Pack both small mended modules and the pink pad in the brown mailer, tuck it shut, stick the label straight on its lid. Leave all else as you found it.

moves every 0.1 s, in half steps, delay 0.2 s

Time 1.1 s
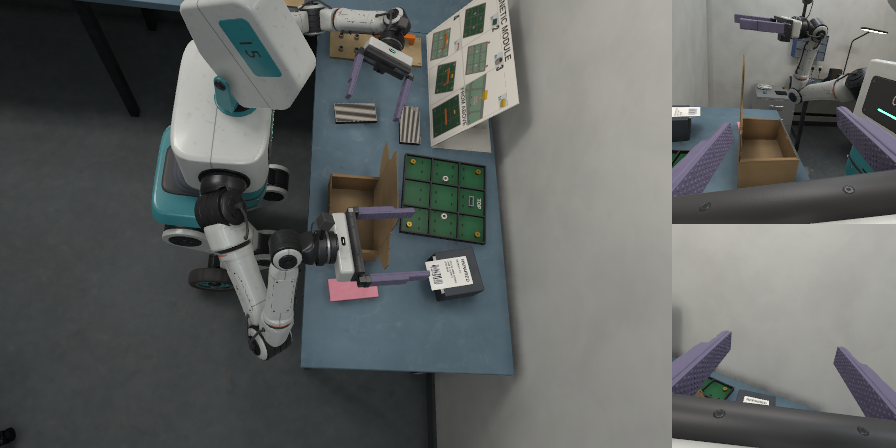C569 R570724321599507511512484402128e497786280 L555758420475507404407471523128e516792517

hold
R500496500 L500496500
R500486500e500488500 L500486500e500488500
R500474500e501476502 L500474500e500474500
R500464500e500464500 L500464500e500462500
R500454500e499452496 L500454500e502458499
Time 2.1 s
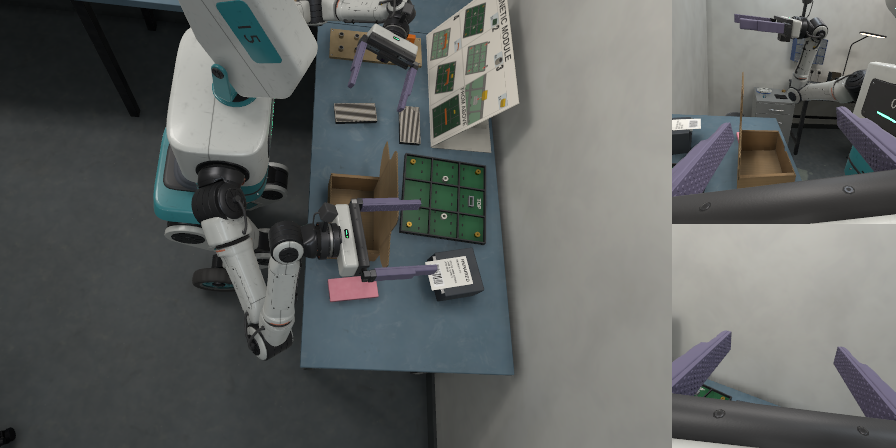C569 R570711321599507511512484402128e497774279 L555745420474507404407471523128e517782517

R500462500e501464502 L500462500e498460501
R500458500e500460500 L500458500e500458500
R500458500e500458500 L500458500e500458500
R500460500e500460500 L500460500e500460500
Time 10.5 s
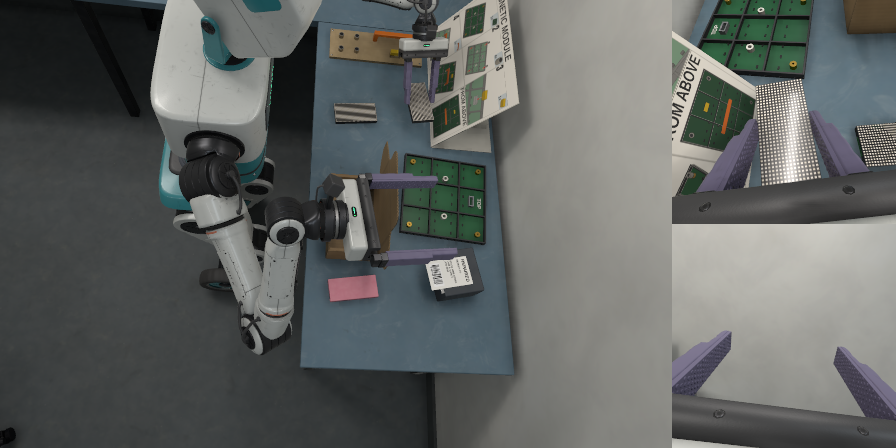C569 R568684320599507510511484402128e493746280 L596793450509574433401499485063e517750515

R494498500 B443502462
B442502461
B446502464
B454502469
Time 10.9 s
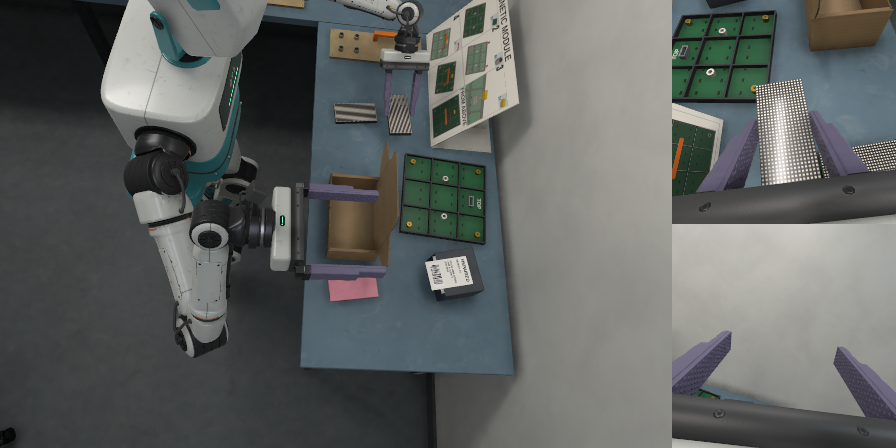C569 R537684310600507500502484401128e459746278 L578793437503574433400500495063e506750510

B465501476
R506502500 L502504501500500500500 B479500485
L502502501
R508502500
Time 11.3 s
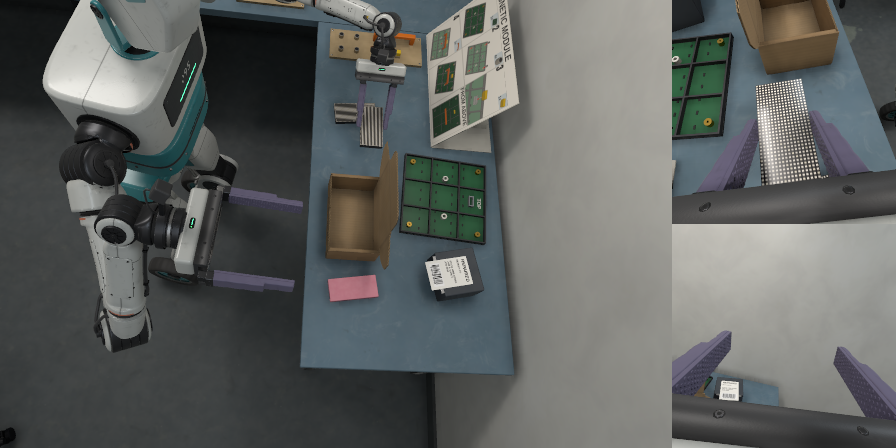C569 R506683305599507491492484402128e426746280 L559792426497574433400500505063e495750506

hold
L498500501
hold
hold
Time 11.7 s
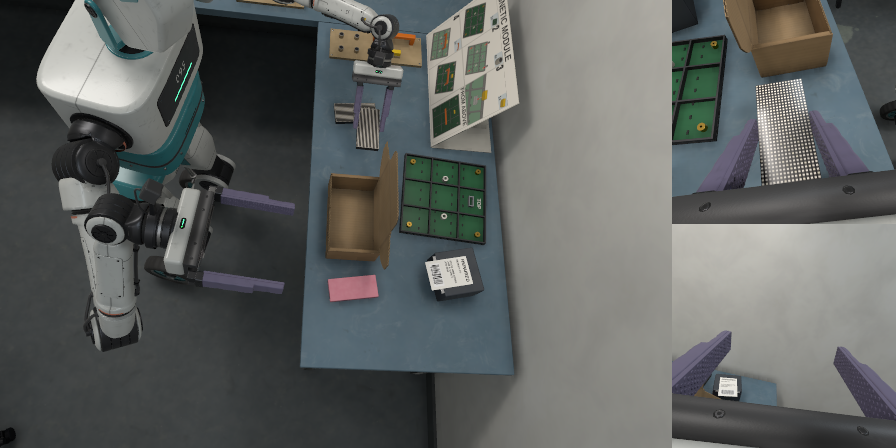C569 R505684304599507490491484402128e423746280 L558793426496574433400500506063e495750506

hold
R507520502501498504468 L484494488500498500500
R516546504503496510500 L468484471500496500500
R527572507504492515500 L462472448500494500500
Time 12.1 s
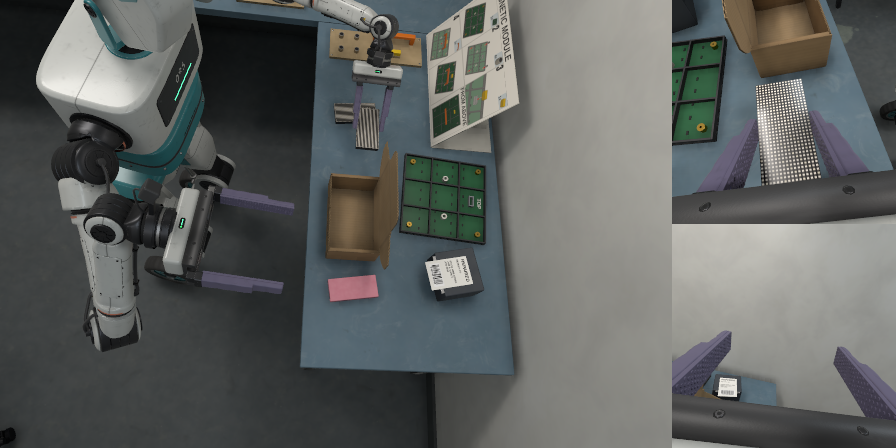C569 R504684304599507490491484402128e423746280 L558793426496574433400500506063e494750506

R536592509506490521500 L462462427500494500500
R539604508506490523500 L468464409
R539606508506492523500 L474476399499498502500
R538606511506492523500 L481486395
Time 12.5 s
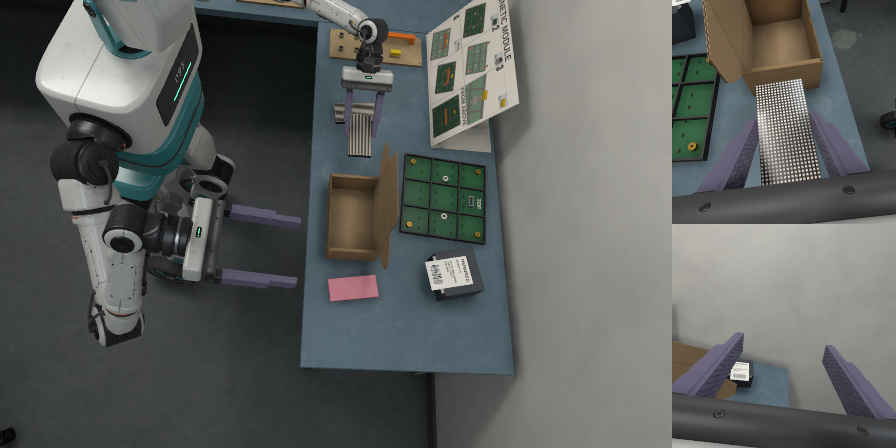C569 R510698306598518496498486401096e422754283 L550787415500574433400501501063e494750507

R538604511504490524500 L483492395500498500500
R536604511504490522500e495528520 L485494394
R536604509504492522500e499526519 L487496394499498498500
R536606511502492524500e502516514 L489502395
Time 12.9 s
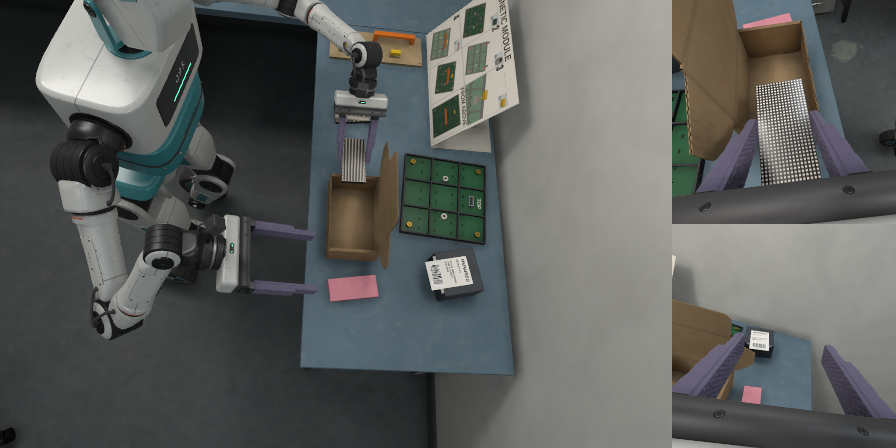C569 R518721308594535503507491401096e419761288 L545783392499575433400499500063e500751494

R536604509502490524500e505510511 L493506401498498501500
R536604509502490524500 L496512422
R536604509500492525500 L503516448499498498500
R536602511500494523500 L504512476
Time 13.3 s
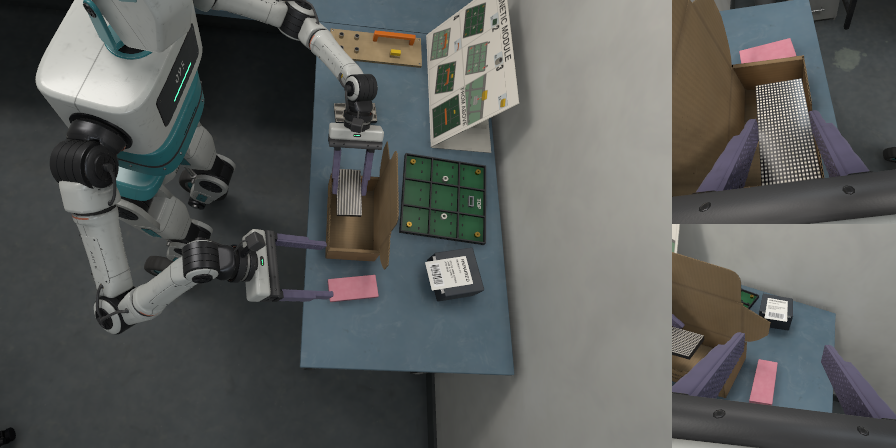C569 R526745310586551510515495401096e419766291 L543784369500574433400499499063e505752476

R536602509499494521500
R536602509499492519500e528512520 L501500502
R533602508499494519500e529516523
R533600508500496515500
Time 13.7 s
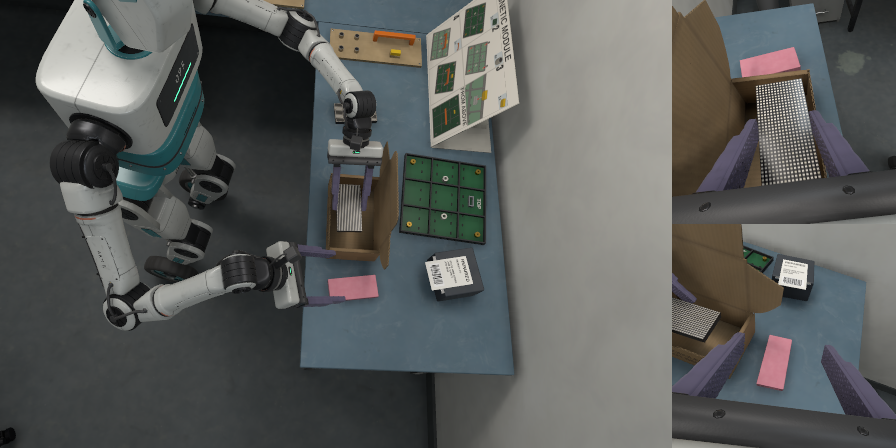C569 R535768312574565515522498402096e423767293 L543786362501574433400500498063e505752470

R531594508499498511500
R524574506
R516550504499500502500
R507526502
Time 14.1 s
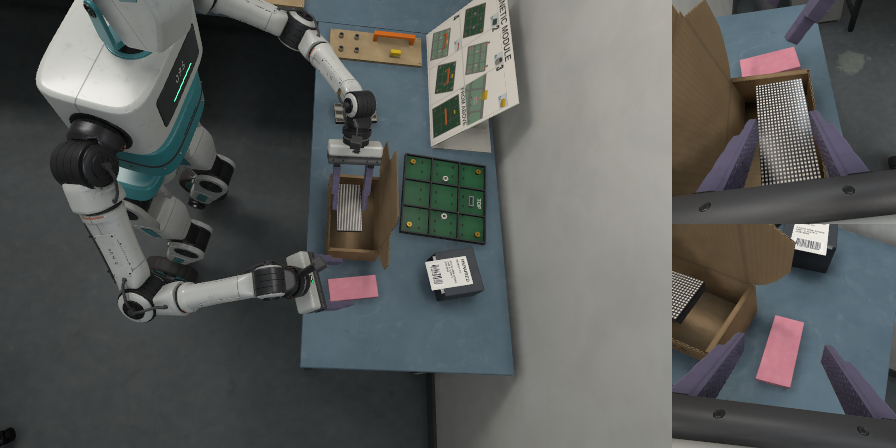C569 R542790314565574518526500403096e429771299 L543786362501574433400500498063e505752470

R502508499
hold
hold
hold
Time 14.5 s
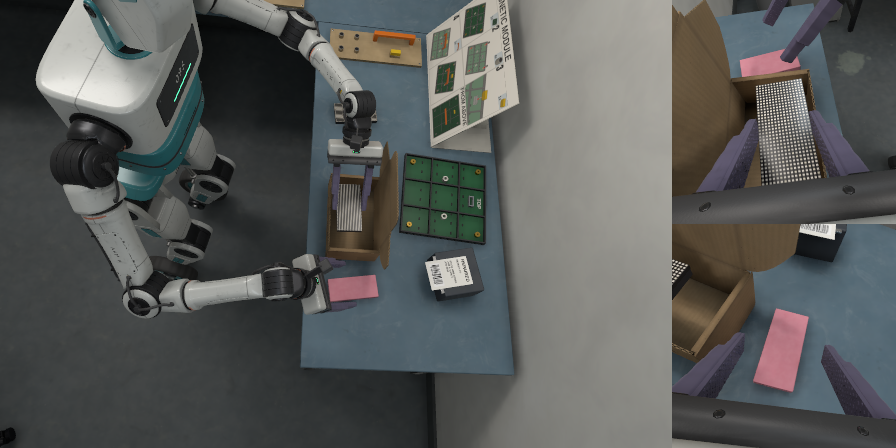C569 R544797315564574517526500403096e430772300 L543786362501574433400500498063e505752470

hold
R506512500 L512508499
R511524503 L525518500
R516532504500498500500 L520536499
R516536504 L510552499
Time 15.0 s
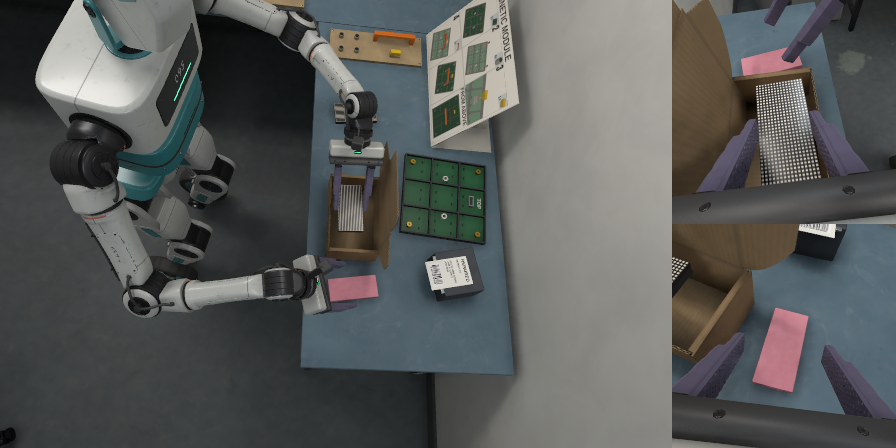C569 R545799315565574517526500403096e430772301 L545788362501574433400500499063e505752470

R516536504 L504562501
R515536502499500498500 L502562501
R513532503 L500558500
R511528503500500500460 L499548498
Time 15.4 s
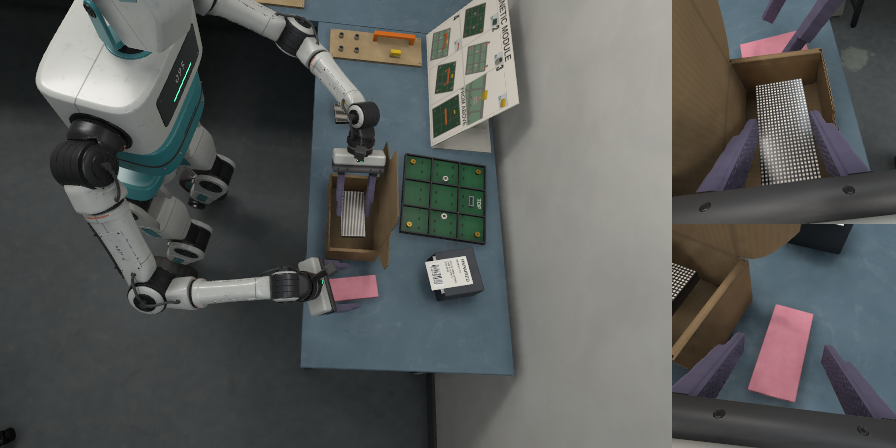C569 R548807316564574518527500404096e432774303 L548799362501574433400500499063e503755468

R507516502500500500460 L500538500
R504506501500500500460 L500528500
L498518501
R500500500500500500460 L500510500500498500510
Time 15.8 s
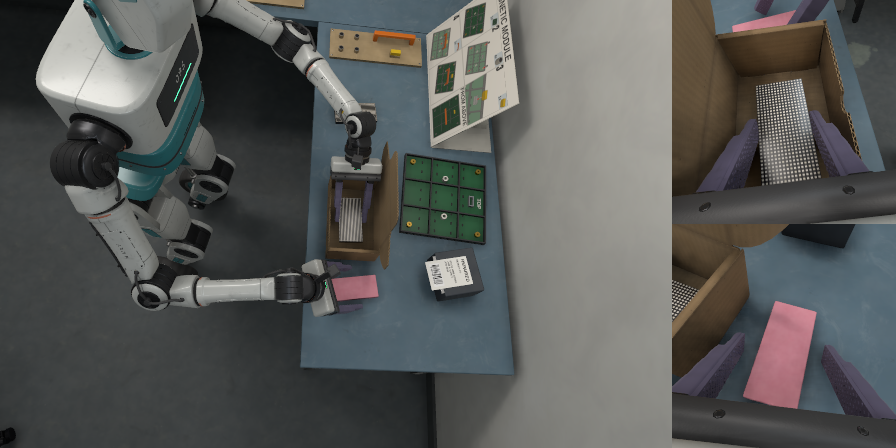C569 R550812316565574518527500404096e433775305 L548809362501574433400500499063e501759467

R498500501500500500471 L501504502500500500506
hold
hold
hold
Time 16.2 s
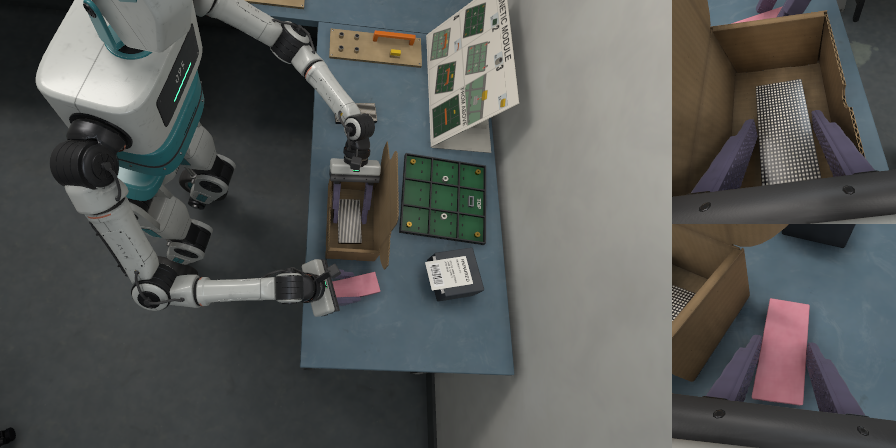C569 R550812316565574518527500404053e433775305 L547811362501574433400500499073e500760467

hold
hold
hold
R498480499500498500497e502498499 L500478500
R492456494500496500500e500492492 L500452500
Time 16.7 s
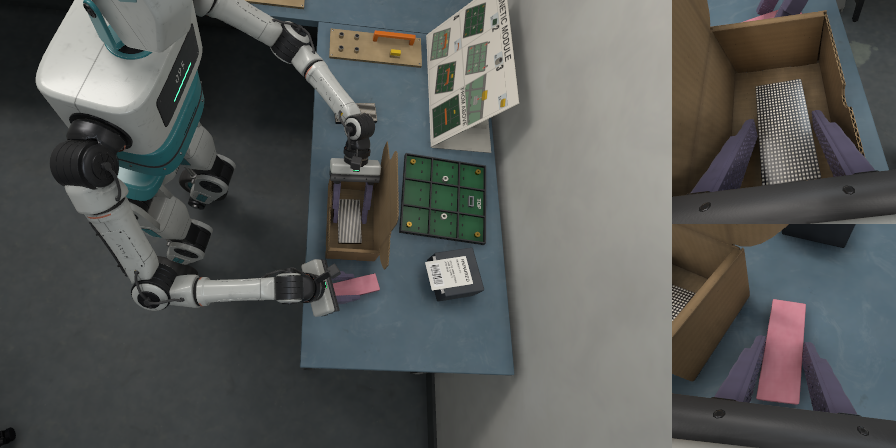C569 R550812316565574518527500404046e433775305 L547811362501574433400500499069e500760467

R480432489500490500500 L502426499
R466422482500482500500 L498412501
R456430481500474500500 L491406506500496500500
R450444482500466500500 L485414522500488500527e507484533
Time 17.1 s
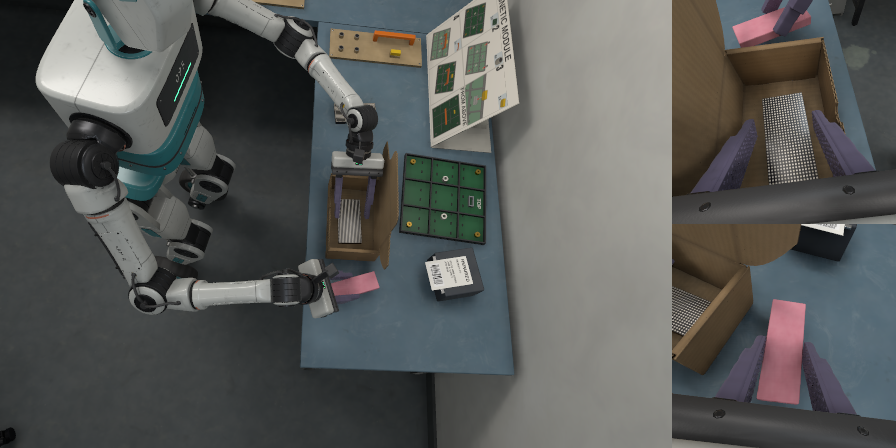C569 R547801314564574521532500405045e432773302 L548799362501574433400500498069e502756468

R455458493500464500500 L484446558498472501500
R464468505502464501500 L486480590499458502500
R477472525501464502500 L495504609499450502500
R490470542500464500500 L509514611498448501500
